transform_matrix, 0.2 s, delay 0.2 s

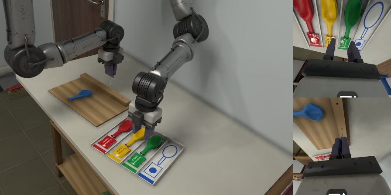R 61 56 923, 0 1 -100, -16 99 1, 6. L 393 -41 889, 1 0 -100, 97 23 0, 36. Base. Camera 861 -503 1470, -59 58 -56, 64 76 11
right matrix: -0.988 -0.157 -0.001 0.061 -0.157 0.988 0.010 0.056 -0.001 0.010 -1.000 0.923; gripper: 0.006
left matrix: -0.231 0.973 0.005 0.393 0.973 0.231 -0.003 -0.041 -0.004 0.004 -1.000 0.889; gripper: 0.036
base: 0.000 0.000 0.000

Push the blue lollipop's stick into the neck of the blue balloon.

right matrix: -0.994 -0.112 -0.001 0.052 -0.109 0.964 0.244 0.005 -0.027 0.242 -0.970 0.926; gripper: 0.000
left matrix: -0.185 0.983 0.004 0.307 0.983 0.185 0.000 -0.057 -0.001 0.003 -1.000 0.890
